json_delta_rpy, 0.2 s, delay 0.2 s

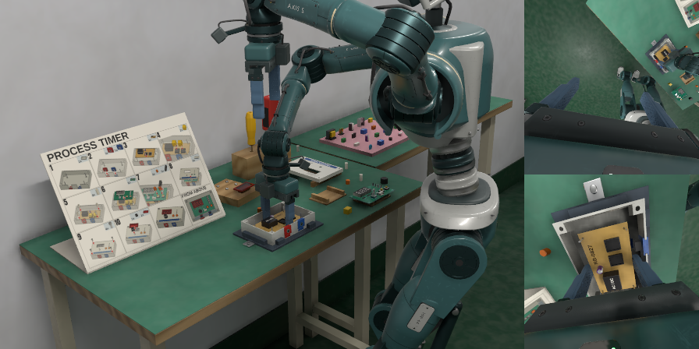R 392 34 30, 1 -1 -100, -87 50 -1, 71. L 321 345 438, 0 0 -100, 0 -100 0, 110. Base. Camera -17 1566 818, 26 -89 -38, -96 -26 -4

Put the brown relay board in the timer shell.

{"right": {"position": {"x": 0.0, "y": 0.1, "z": -4.7}, "grip": 0.55}}
